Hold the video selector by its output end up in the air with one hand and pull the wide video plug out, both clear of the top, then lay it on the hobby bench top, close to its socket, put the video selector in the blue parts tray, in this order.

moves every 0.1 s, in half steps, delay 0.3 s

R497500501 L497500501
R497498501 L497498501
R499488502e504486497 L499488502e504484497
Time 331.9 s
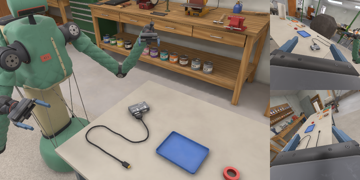C535 R390650421593507464463525411110e269746469 L514638569498507400400494502110e452736662

R499474502e504470497 L499474502e501470498
R497460501e505458496 L499460502e504458497
R497450501e508454488 L497450501e508452497
R497446501e510452485 L497446501e511448497
R499454502e507454490 L497452501e507452499
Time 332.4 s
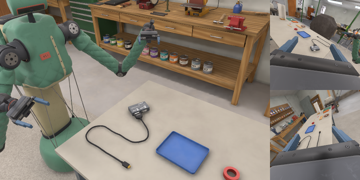C535 R390644421593507464463526411110e269741469 L514632569498507400400494502110e452731662

R499460502e505458496 L499460502e504456497
R497460501e504458497 L499460502e502458496
R497458501e504456497 L497458501e502456496
R497460501e503456499 L497460501e501456498
R499458502e504456497 L497458501e501456498
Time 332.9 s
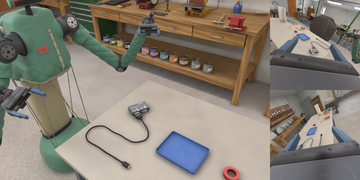C535 R390631421593507464463525411110e270729467 L514619569498507400400494502110e454719661

R499458502e504456497 L499458502e502456496
R497458501e504456497 L499458502e502456496
R497460501e504458497 L497460501e501456498
R497464501e502458501 L497462501e499458497
R497476501e498466508 L497476501e495468497
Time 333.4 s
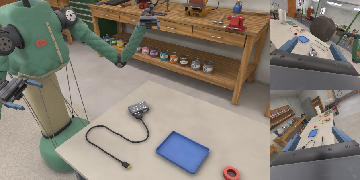C535 R390620421593507464463526411110e270718468 L514608569498507400400494502110e453707661

R497490501e500482504 L499490502
hold
hold
hold
hold
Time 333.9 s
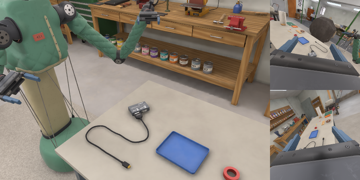C535 R390615421593507464463526411110e269711469 L514603569498507400400494502110e452701662

R512508511499500502460 L495516488501506498478
R530520520499498506460 L494538472505512496500
R553534529501498512460 L494562454508520493500
R569542537501498516480 L492576442511526492500e502504474
R577548544500496518500 L491584435512528490500e505502469
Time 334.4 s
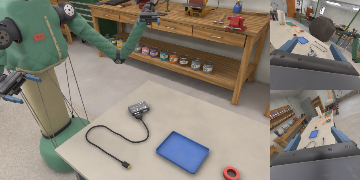C535 R394617423593509464463524410082e271712469 L514606566494509401400495506098e452702661

R578548545500496518500 L492588433512530490500e509498469
R578550545500496518500 L492588433512530490500e514494469
R576548545500496518500 L490586436512530490500e517492466
R577550546499496520500 L491588435513530488500e521490464
R578550545499496520500 L493588436513530488500e523486460
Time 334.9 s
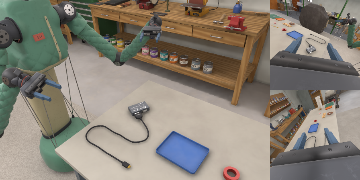C535 R414629433591523467462519409062e284713466 L512628549470520407405501531088e452702654

R577548544500496518500 L493586438513530491500e524482458
R577548546500496518500 L493588436514532489500e525480455
R576548545500496518500 L493586436513530488500e528480449
R577550544500496518500 L493588436513530488500e527478447
R576548545500494518500 L493588438513530488500e538466461
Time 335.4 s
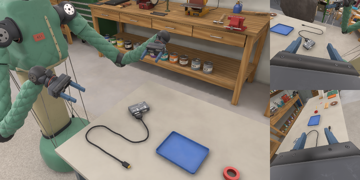C535 R437643446587540469462511408062e301713465 L510654530445535424420505560088e457699644

R574546544500494518500 L495584439512530490500e546454467
R574546544500496518500 L495584439512528490500e550448467
R575548543500498518500e567480487 L497584440513528488500e547446457
R575548543500496518500e558462460 L497586440513528488500e547444448
R569544537501496516500e552454450 L496580442512526490500e540446440
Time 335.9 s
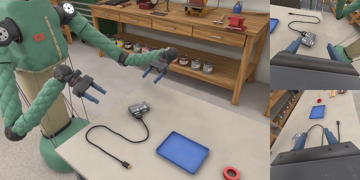C535 R458656458580553472465504407062e320712467 L509677513430547446440504580088e467691634

R552534531501498512500e544466466 L496562455509520491500e526460444
R534522522500498509500e534476482 L498542470505514494500e520468456
R514510512 L498520486e513478475
R504502506 L498506495
L497502501501500498500
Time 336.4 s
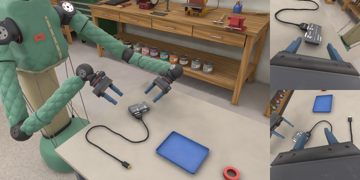C535 R473665466573563473466500406062e332704459 L509694501425555464457500590088e475679622

hold
hold
L498500499
L496500498
R496502500
hold
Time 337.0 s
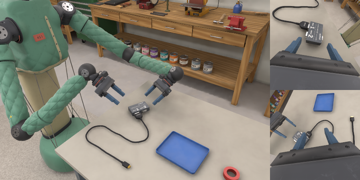C535 R473665466573563474466500406062e333704459 L509694501425556464457500590088e476678622

L497500501
hold
hold
L492512498
L485524494
L479534489500502500500
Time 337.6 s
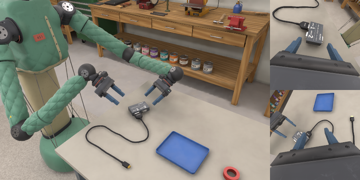C535 R473665466573563474466500406062e332704459 L509694500425556464457500590088e476678622

L479534489
L478532491
L482522495
L488510496
hold
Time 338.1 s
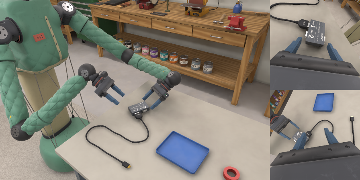C535 R473665466573563474466500406062e332704459 L505702498425556465458500591088e474681621

hold
L499502502498500499460
L499502502498500499460
L497500501500500500460
L497500501500500500460
L497500501500500500490
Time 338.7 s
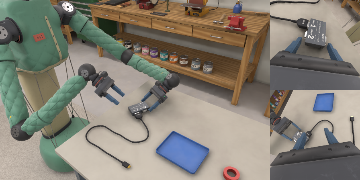C535 R473665466573563474466500406062e332704459 L503703498425556465458501591082e473682621

L499500502500500500490
L499500502500500500490
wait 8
R503502504e505484482 L496478503500498500500
R508504506500502500500e506470462 L490456502500494500500
R513506509500506500500e507450443 L479444502500482500500
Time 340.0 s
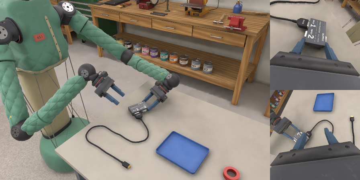C535 R473665466573563474466500406062e332704459 L503703498425556465458501591064e473682621

R518510514499508497500e509434426 L465446502500470500500
R524514515499510497500e515408409 L458448503497464501500
R528518516501510498500e526390405 L454456501496464500500
R529518517501510498500e537384415 L455464500496464500500
R529518517499510497500e544390432 L453470499496464498500
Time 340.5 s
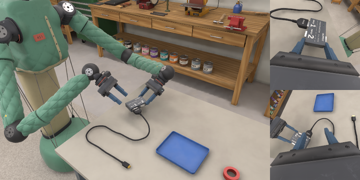C535 R478668469572562469461500408062e334690443 L497691498434557451441500580064e471686632

R524516515500510500500e544408453 L452476498495464497500e467532537
R519512512500508500500e539426468 L453478499495466497500e468532533
R513508509500506500500e531452482 L460486500496474498500
R507506504e520472492 L474488498496482498500
R504504502e511484497 L485494499
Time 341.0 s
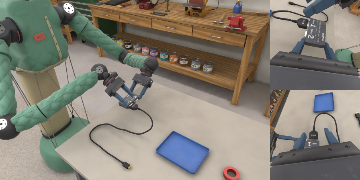C535 R485672473570560462452500412062e343664426 L485683497456557431417504556064e463694645

R499502502500500500500e505494498
hold
L500498500497500501500
hold
R499500502 L497500501
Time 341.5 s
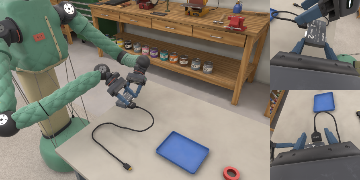C535 R486673473569560461451500413062e345660425 L482682497462557427413505550064e461696648

R498500504 L496500500498500499500
R498500504
L497500501
R499500502
hold
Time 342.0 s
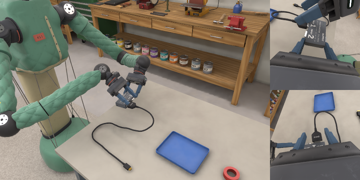C535 R486673474569560461451500413062e346660425 L482682497462556427413506550064e461696648

hold
R501518498501500498500e504482493
R502536496e506466485
R500542496501502498500e506460480
R497538496e508464484
R498520499e506478492
hold
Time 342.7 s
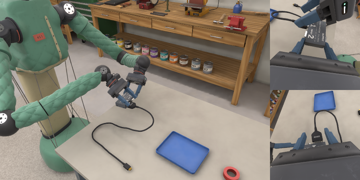C535 R487678473570560461450501413062e346655423 L482682497462556427413506550064e461696648

R499502502
R497502501502500501460
R499500502502500501460
R499500502500500500460
R499500502500500500461
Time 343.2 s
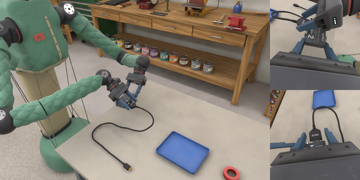C535 R487681473570560460450501413062e346652421 L482682497462556427413506550064e461696648

hold
hold
R504500500498492499500
R511500497497486496500
R511498492497498496500e512478495
R508498488499512497500e533450492
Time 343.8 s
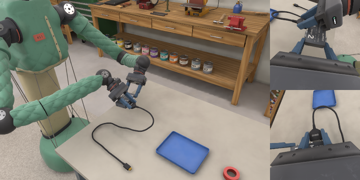C535 R487681473570560461451501413039e346652421 L482682497462556427413506549064e461696648

R508498493496502498500e522452489
R509500496496488498500e501472489
R504500493498498499500e504494500
R501498489498512499500
R504500493498504499500
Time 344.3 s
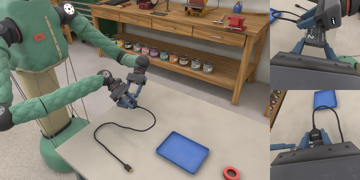C535 R489681473572559464454501411039e348644418 L483682497464556425412506547065e460697648

R507500495496490498500
R508498493496496498500
R505498489498510499500
R505500489498512499500
hold
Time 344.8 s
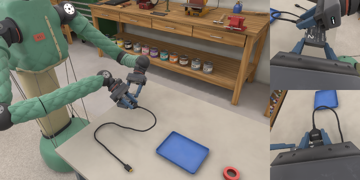C535 R490681472572559465455501411039e348644419 L483682496464556425412506547065e460696648

hold
hold
R504500497496492498500
R503500499495486497500
R500500496496500498500e506496501
